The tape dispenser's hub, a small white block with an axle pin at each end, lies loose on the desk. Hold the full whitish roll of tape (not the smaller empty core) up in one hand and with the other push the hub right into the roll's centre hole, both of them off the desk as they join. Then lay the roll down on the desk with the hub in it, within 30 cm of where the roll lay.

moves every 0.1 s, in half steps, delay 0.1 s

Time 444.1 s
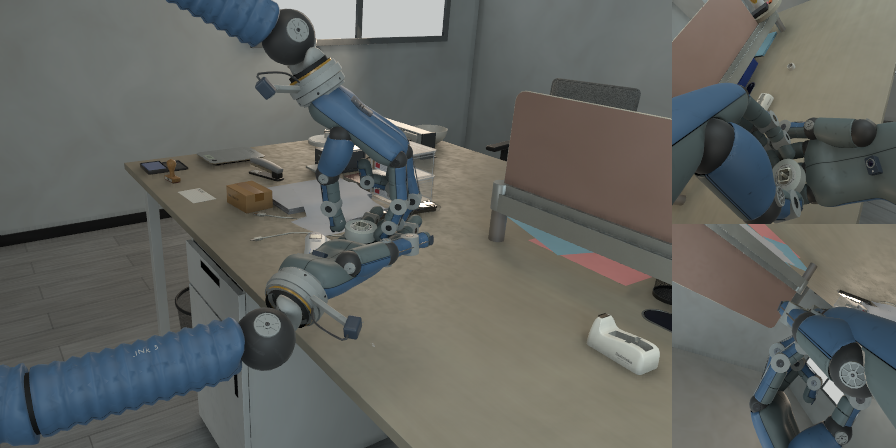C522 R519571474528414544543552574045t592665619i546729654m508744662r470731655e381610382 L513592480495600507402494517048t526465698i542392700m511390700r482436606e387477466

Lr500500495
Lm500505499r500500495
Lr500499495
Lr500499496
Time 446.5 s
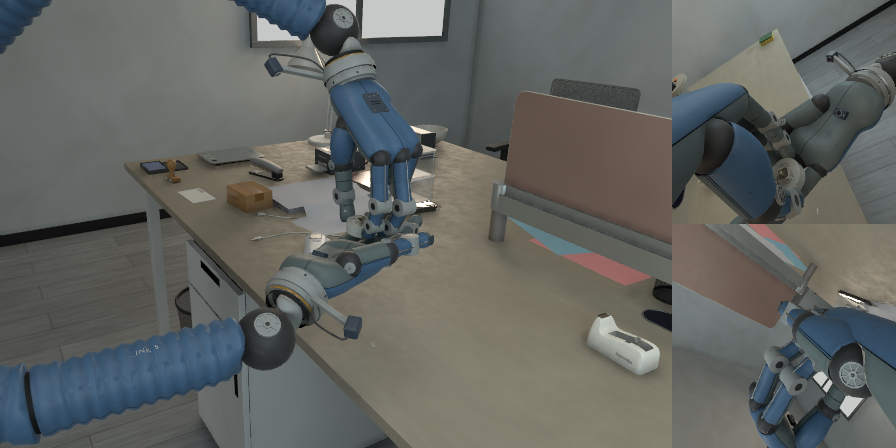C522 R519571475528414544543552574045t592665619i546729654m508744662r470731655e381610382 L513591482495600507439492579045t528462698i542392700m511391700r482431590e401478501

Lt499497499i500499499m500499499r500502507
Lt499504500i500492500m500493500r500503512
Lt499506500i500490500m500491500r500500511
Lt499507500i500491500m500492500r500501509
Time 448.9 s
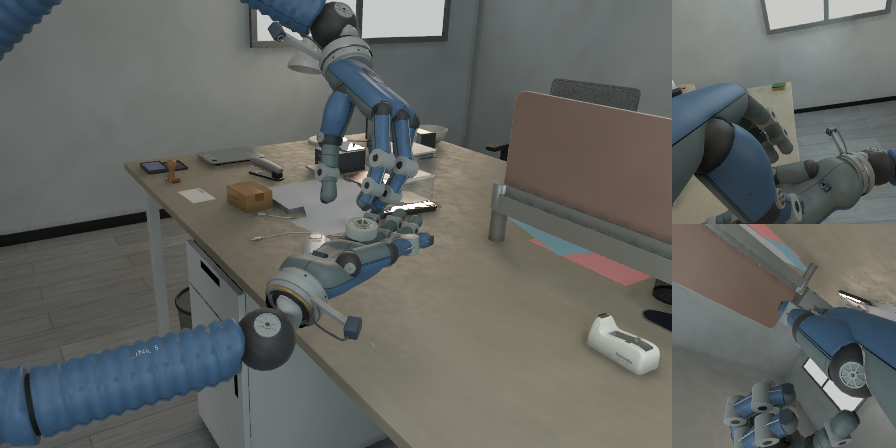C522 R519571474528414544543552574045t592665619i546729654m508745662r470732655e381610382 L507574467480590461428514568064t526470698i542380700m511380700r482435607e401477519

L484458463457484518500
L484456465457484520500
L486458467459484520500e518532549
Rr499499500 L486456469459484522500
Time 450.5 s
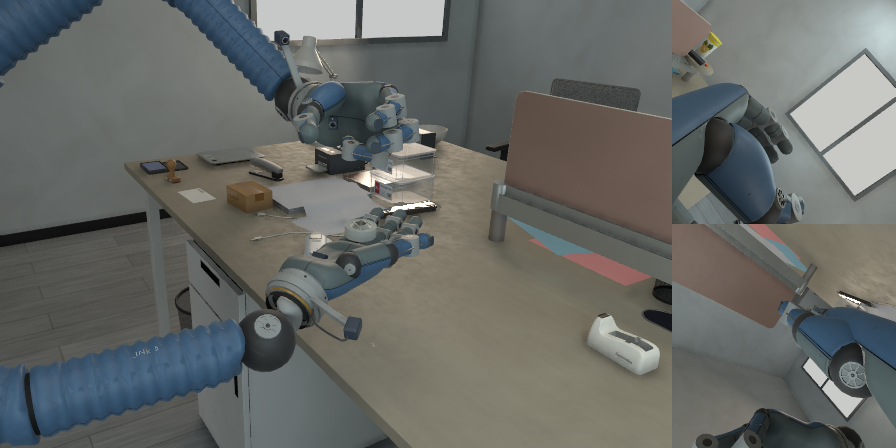C522 R519571474527414544543552574045t592665619i546729654m508745663r470731655e381610382 L504546448480505402402506520064t526470698i542380700m511380700r482435607e401488549

L508496504463488532500
L512498507464488534500
Rm501499500 L514504509464490534500
R496492498 L515508511464490536500i500499500
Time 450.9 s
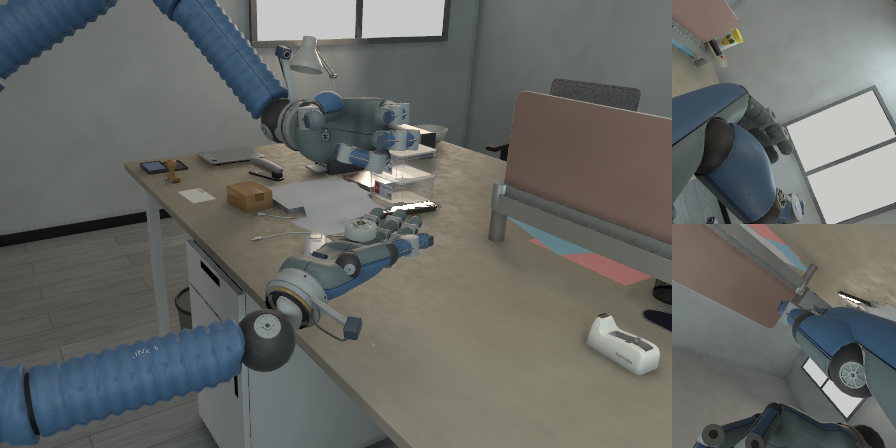C522 R519571474527414544543552574045t592665619i546729654m508745663r470731655e381610382 L506544448489482402401492512063t526470698i542381700m511380700r482435607e403493553

Rr499500501 L515510511464492536500
Rm500499501 L515514513464494534500
Rm499498502 L515512515463496532500
Rm499501500r500501499 L513512519461496528500
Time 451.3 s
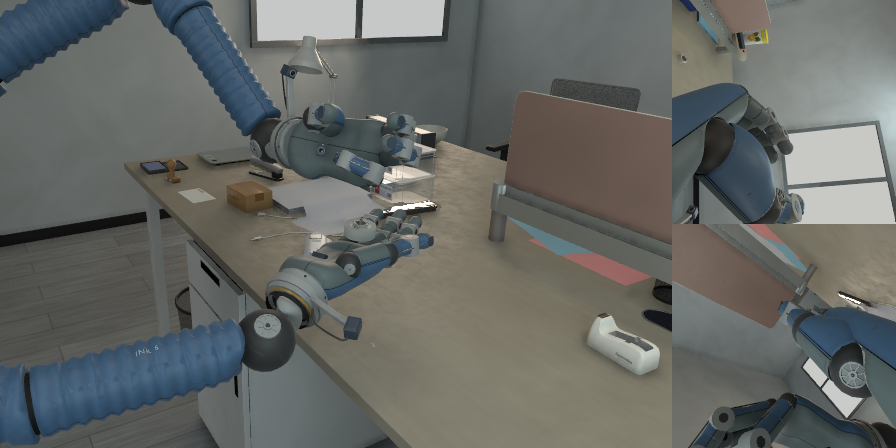C522 R519572475527415544543552574045t592665619i546729654m508743663r469733654e381610382 L510545451501461408404474510064t526470698i542380700m511380700r482435607e405499557

Rr500500499 L513512521461496526500
Rr501499501 L513516523461496526500
Rr501498502 L515514525461498526500
L515512527461498524500
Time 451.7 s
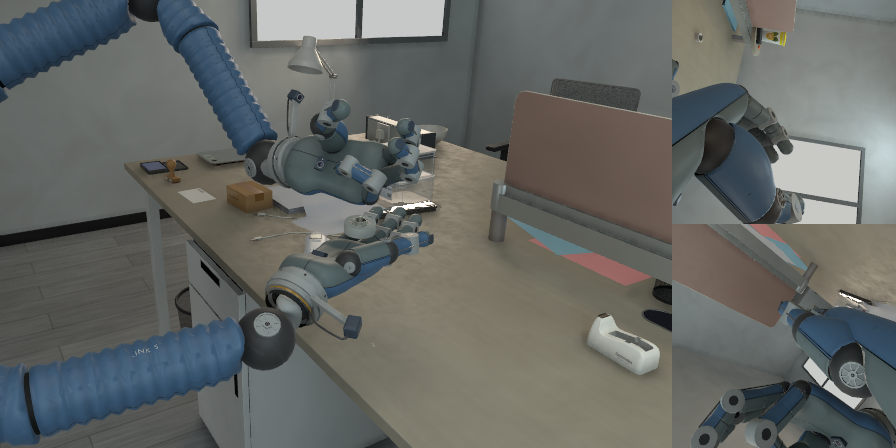C522 R519570474527414544543551574045t592665619i546729654m508745663r469733654e381610382 L513547455511442419409462515064t526470698i542380700m511380700r482435607e408506559

L517510529461496524500
L517508529461496524500
L515504529461498524500
L518504531461498524500
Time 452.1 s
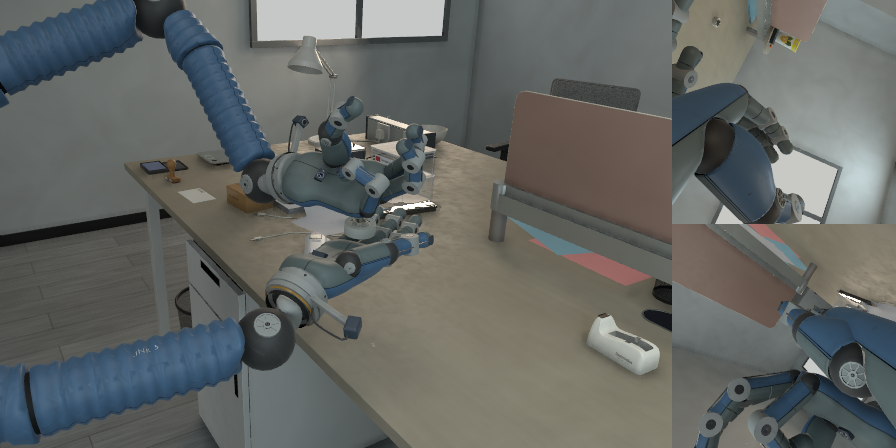C522 R519571475528414544543552574045t592665619i546729654m508745663r469731655e381610382 L517548461521427435414454524064t526470698i542380700m511380700r482435607e411514561

L518504533461498524500
L518502533461496524500
L518502533461496524500
L515500529467498522500
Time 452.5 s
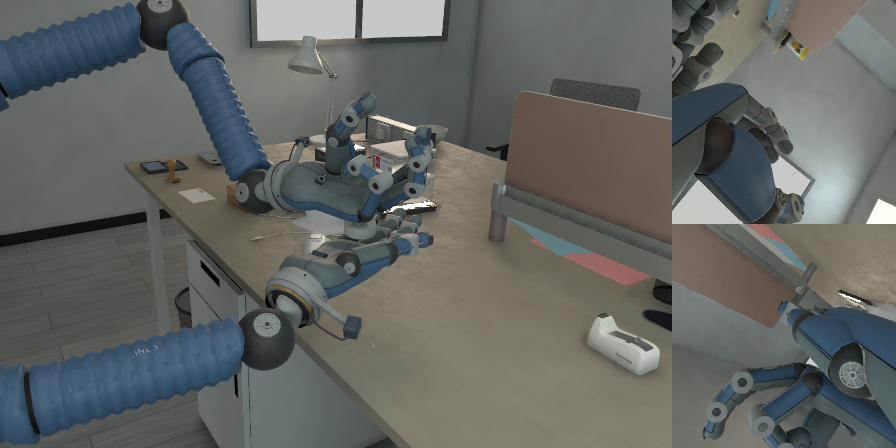C522 R519571475528414544543552574045t592665619i546729654m508745663r469731655e381610382 L522549467533418453421449534064t526470698i542380700m511380700r482435607e412520563

L511500521475498517500
L505498512484500511500
hold
hold
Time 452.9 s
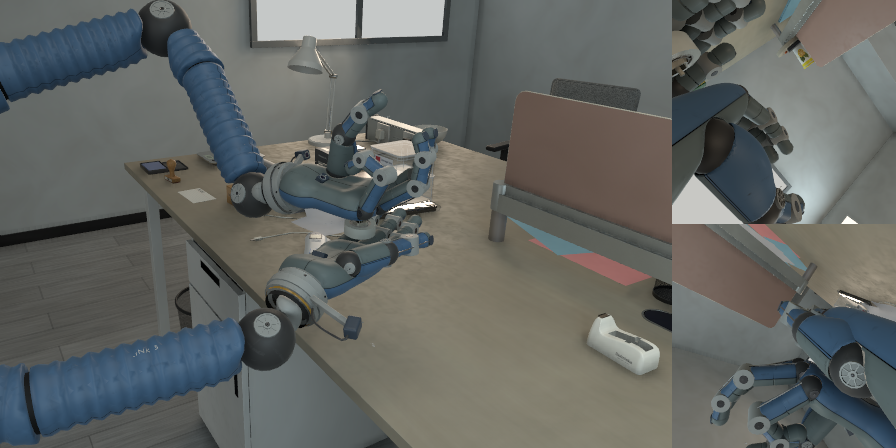C522 R519571475528414544543552574045t592665619i546729654m508745663r469731655e381610382 L525549473543415468426447541064t526470698i542380700m511380700r482435607e412523565

hold
L496504502
L494514504
L494522504500498500500
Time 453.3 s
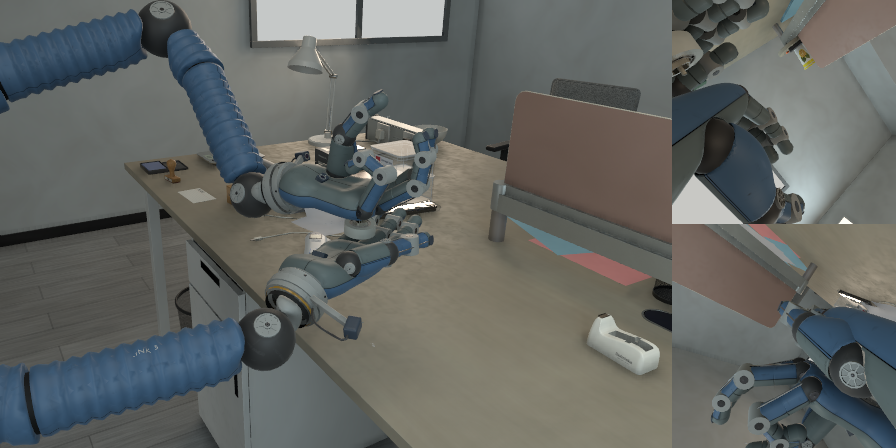C522 R519571475528414544543552574045t592665619i546729654m508745663r469731655e381610382 L525550473543415469426447542064t526470698i542380700m511380700r482435607e412523565

L496524502
L498520500502498502500
L498516498
R496488498 L496520500500500498500
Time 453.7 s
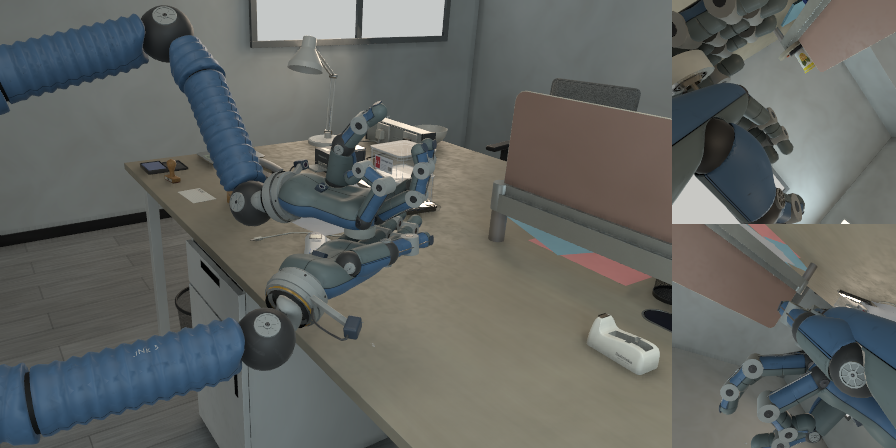C522 R519571475528414544543552574045t592665619i546729654m508745663r469731655e381610382 L525554474544416469426447541064t526470698i542380700m511380700r482435607e412525565

R496482500502500502500 L494528500498502496500
R498478502504500504500 L494532502496502494500
R496476502 L494528500496500494500
R494468502506500502500 L492528500496500494500
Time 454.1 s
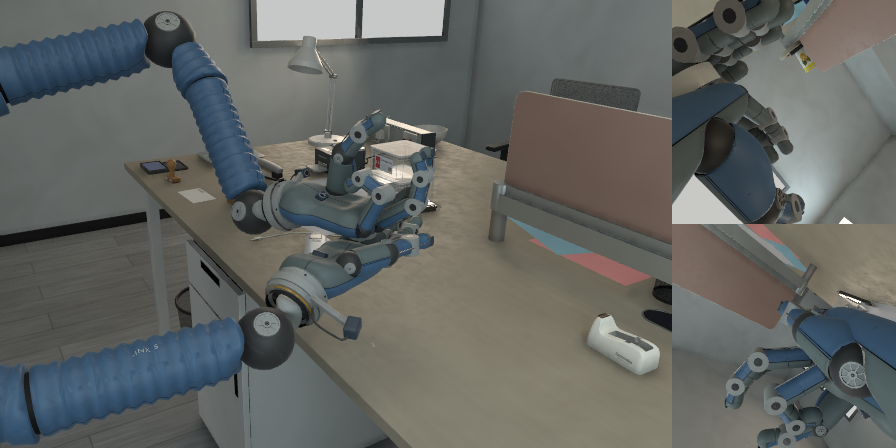C522 R520571475529415543543552574046t592665619i546729654m508745662r470732654e381610382 L525558474542415469426448542064t526470698i542380700m511380700r482435607e414528564

R494462504506500504500r500498502e510480508 L492530500496500494500
R496460504 L492534500496500492500
R498458506508500506500 L494538502
R498456506 L494544502494500490500
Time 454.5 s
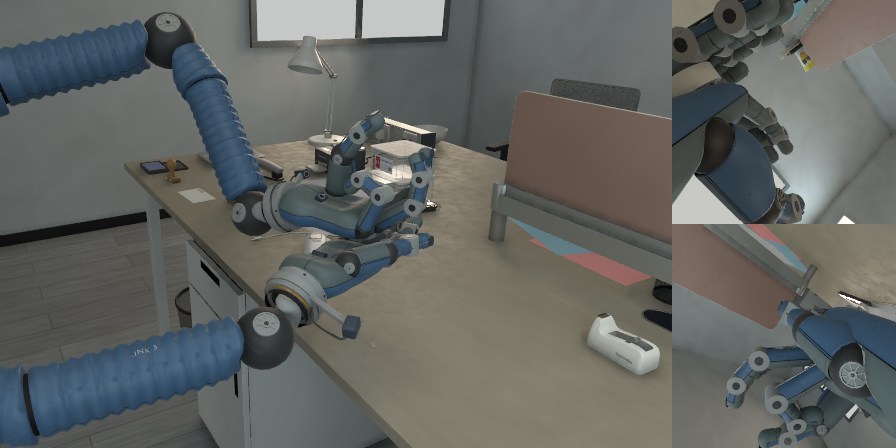C522 R519571475528415544543552574046t592665619i546729654m508746661r470732653e381610381 L524558474542414469425448542064t526470698i542380700m511380700r482435607e414528564

R498456506m500498503r499497504 L494548502
R498456506510500508500m500497503
Rm500496505r499496505 L492548502492498490500
Rm500496505r500495506
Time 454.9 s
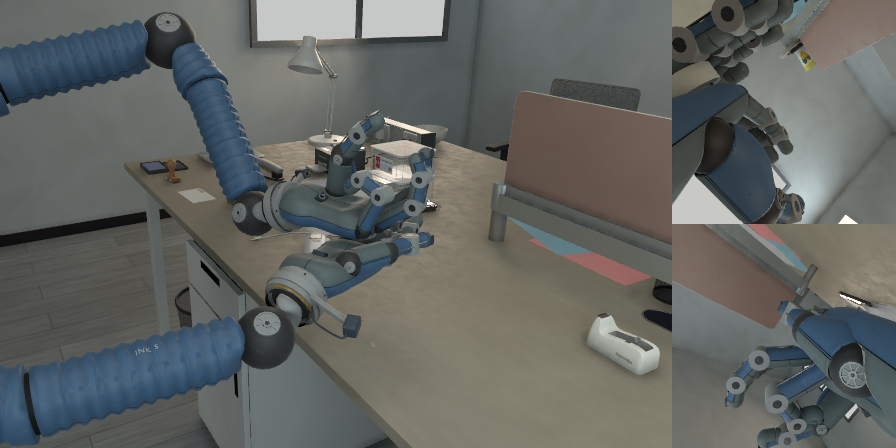C522 R519571475528415544543552574046t592665619i546729654m508746661r469734652e381610381 L524558474541415468426448542064t526470698i542380700m511380700r482435607e414528564

Rr500494507
R498454504m500496505r500494507
Rm500495505
Rr500495506
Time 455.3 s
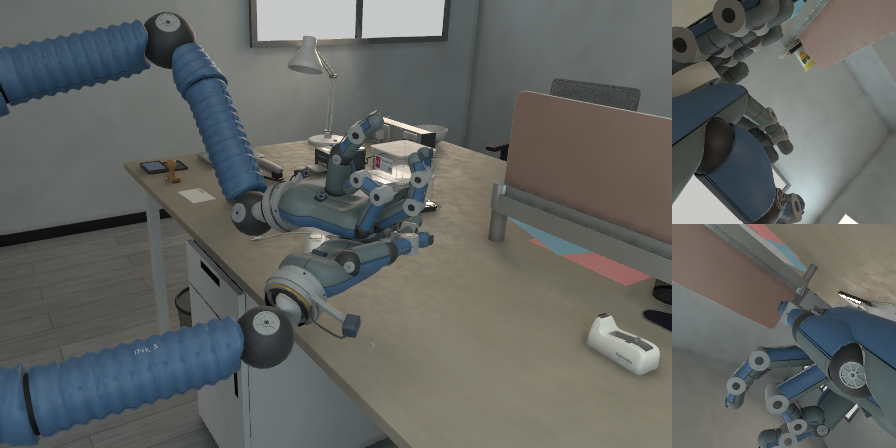C522 R519571475528415544543552574046t592665619i546729654m508746661r469732654e381610381 L524558474541414468425449542064t526470698i542380700m511380700r482435607e414528564

Rr500495506 L496550504
Rm500496504
Rm500496505r500495507
Rm500498503
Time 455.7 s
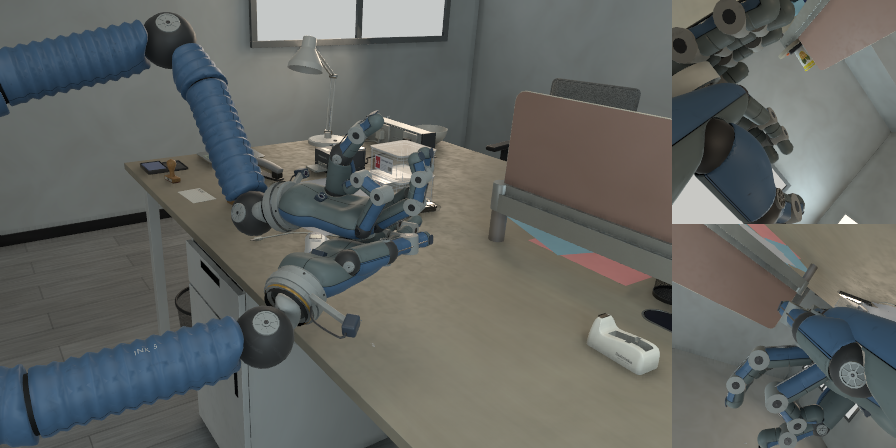C522 R519571475528415544543552574044t592665619i546729654m508743664r469732654e381610381 L524558474541414469425449542064t526470698i542380700m511380700r482435607e414528564

Rr501494507
Rm500498503r501496504
Rr501497504
Rm500498503r500496504
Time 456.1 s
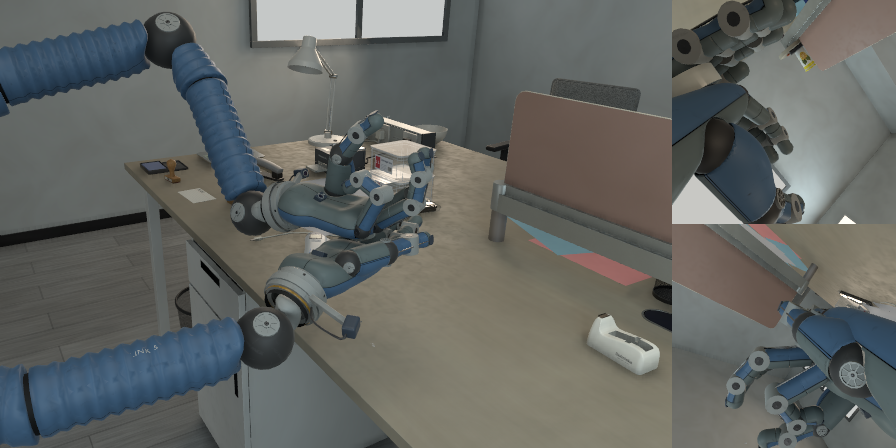C522 R519571475528414544543552574045t592665619i546729654m508744663r469731656e381610381 L524558474541415469425448542064t526470698i542380700m511380700r482435607e414528564

Rr500495506
Rr500496504
R500454504508498508500r500495505 L496548506493500488500
R498456502506498510500r500495505 L498548508495502488500
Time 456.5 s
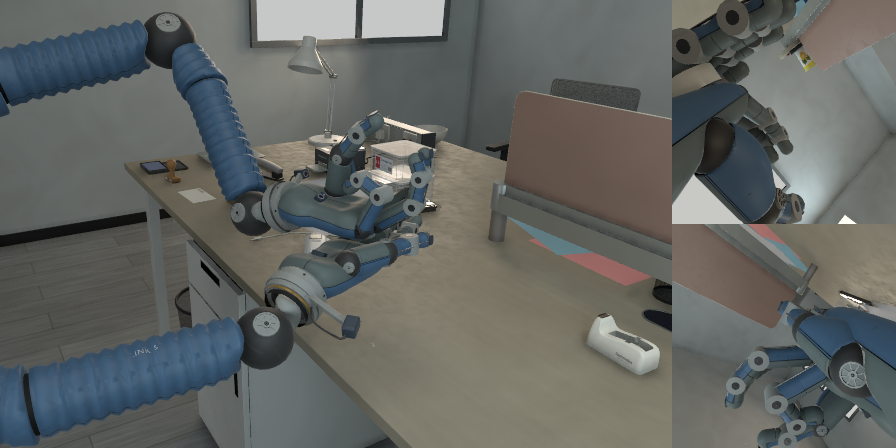C522 R519571475528414544544552574046t592665619i546729654m508745662r469731655e381610381 L524558474541415469425448542064t526470698i542380700m511380700r482435607e414528564

R498456500 L501548512497502486500
R496456498505498512500r500496505 L503546514499502486500
R498456496 L503546516
hold
